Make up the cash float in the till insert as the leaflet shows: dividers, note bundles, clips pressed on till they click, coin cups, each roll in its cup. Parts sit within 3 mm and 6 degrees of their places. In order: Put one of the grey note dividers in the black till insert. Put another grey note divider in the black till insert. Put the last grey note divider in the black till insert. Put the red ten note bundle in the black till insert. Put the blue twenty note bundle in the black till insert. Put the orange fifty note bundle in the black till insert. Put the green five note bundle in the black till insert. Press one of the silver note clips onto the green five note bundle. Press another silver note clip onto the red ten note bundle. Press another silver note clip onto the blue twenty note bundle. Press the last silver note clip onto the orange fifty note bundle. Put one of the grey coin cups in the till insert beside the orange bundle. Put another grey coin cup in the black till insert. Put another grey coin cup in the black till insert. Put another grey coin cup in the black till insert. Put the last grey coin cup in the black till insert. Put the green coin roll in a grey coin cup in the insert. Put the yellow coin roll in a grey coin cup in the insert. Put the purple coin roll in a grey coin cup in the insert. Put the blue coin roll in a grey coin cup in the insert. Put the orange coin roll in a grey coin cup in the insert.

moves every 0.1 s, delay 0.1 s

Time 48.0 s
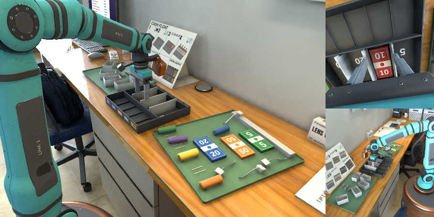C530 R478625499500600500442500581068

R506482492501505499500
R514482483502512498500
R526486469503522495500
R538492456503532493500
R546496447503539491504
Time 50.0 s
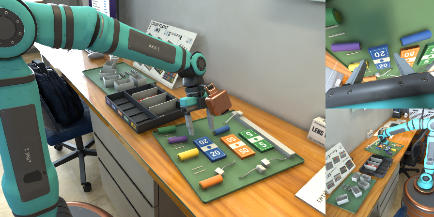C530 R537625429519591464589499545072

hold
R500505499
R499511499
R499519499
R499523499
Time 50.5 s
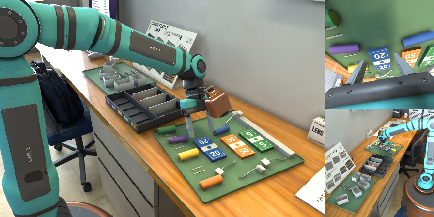C530 R537628429519591463589500545072

R500520499
R500513499
hold
hold
R499500500
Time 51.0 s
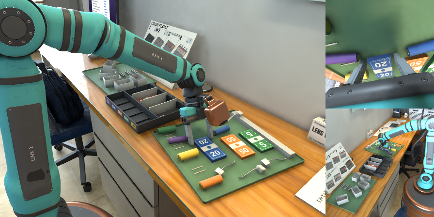C530 R537635429519591464589500545072

hold
hold
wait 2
R499498499500500501460
R499498499500500501460
R500499499500500500460
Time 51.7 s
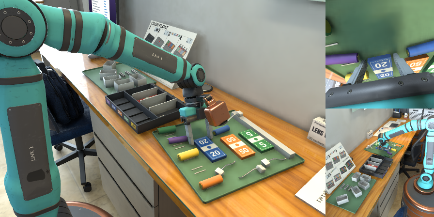C530 R537635429518591464589500545059

R500499499500500500490
R500499499500499500490
R499499499500499500490
R499495500
R499486500
R499472501500499500500
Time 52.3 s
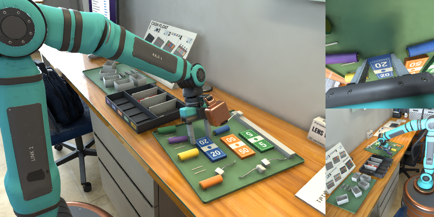C530 R537635429518591464589500546057

R497459503501497500500
R490450512502490501500
R480447525505479503500
R469453539506467505500
R459464549508457507500
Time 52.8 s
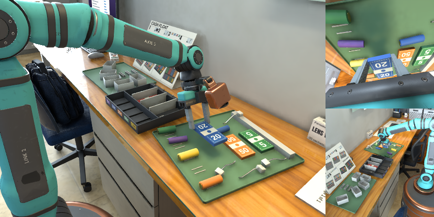C530 R534618433521592468583500556057

R454477555508451509500
R451489558507449511500
R450496558505449512500
R449500558504449513500
R449500556502450514500
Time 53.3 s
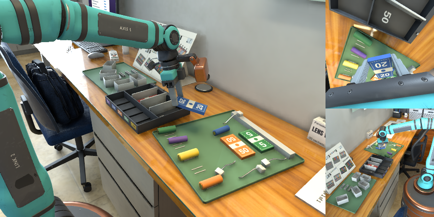C530 R514608457521598493525501597057

R449500554500451513500
R454500548498455512500
R461501539498462510500
R472504527498473507500
R483508516499484504500
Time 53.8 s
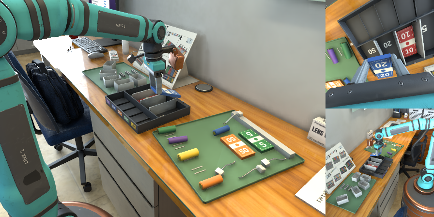C530 R493608480504600501454501589057

R492509507500493502500
hold
hold
hold
R500503499
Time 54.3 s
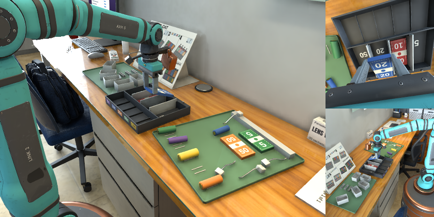C530 R489611484500600500442500581057

R500508500
R500517499
R500523499
R499526499
R499523499
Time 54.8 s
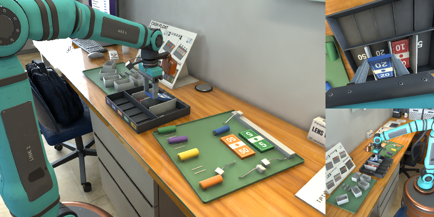C530 R489618484500600500442500581057

R499517499
R500510499
hold
hold
hold
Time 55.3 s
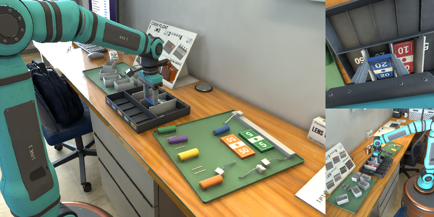C530 R489624484500600500442500581057

R499499499500500500514
R499499499500500500511
hold
hold
R500495498
R501488498500501500500
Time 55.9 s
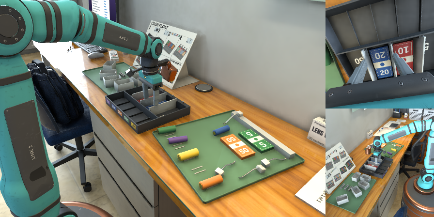C530 R489625484500600500442500581068

R507483494501505499500
R517482488502512498500
R532486478502522495500
R547492468503531493500
R558497461502538491504
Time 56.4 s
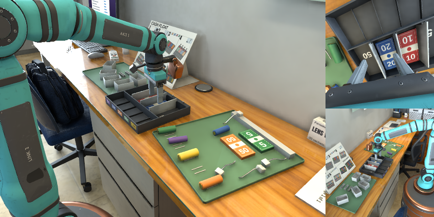C530 R497619479504600502457500590068

R563499456502541490500
R566499454500543489500
R566498453499543488500
R566498452497543488500
R564498452495543489500
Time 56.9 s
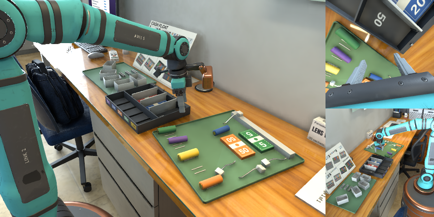C530 R525618460518598497520500598072

R563499452494543490500
R563500452493543490500
R559506454492540491500
R552514459492536493500
R539519468493528495500
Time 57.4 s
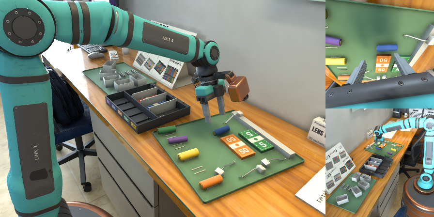C530 R553619440522594474576500565072

R526518478495519497500
R513512487497510498500
R506506494
R501501498499501499500
hold
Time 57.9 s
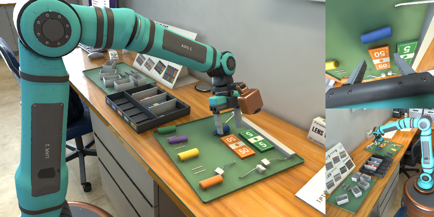C530 R562626432519592464589500546072

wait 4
R499499500
hold
hold
hold
R499504501500502500500
R499510501500503500500
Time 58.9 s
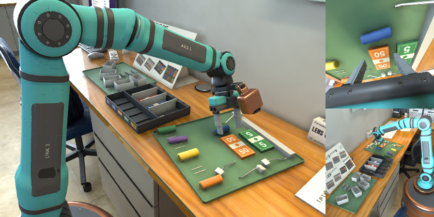C530 R562626433519591464589500546072

R499518501
R499522500
R499519500
R499513499
R499505500
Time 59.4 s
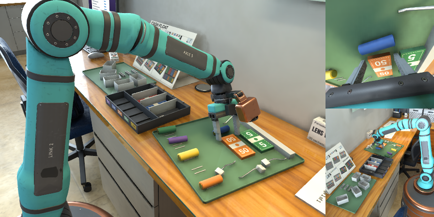C530 R562634433518591463590500544072

hold
hold
hold
R500499499500500500460
R500499499500500500460
R499499499500500500460
